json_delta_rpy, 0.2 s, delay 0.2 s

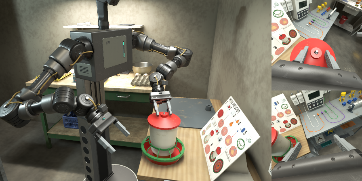R 460 -395 248, 78 12 -62, 16 -99 0, 110. L 502 -84 246, 56 -59 -58, -72 -69 0, 56. Base. Camera 882 -897 713, -52 77 -36, 83 56 -1

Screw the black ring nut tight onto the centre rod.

{"left": {"position": {"x": -18.7, "y": 29.5, "z": 8.7}, "rotation": {"roll": -2.1, "pitch": 5.2, "yaw": 5.3}}}
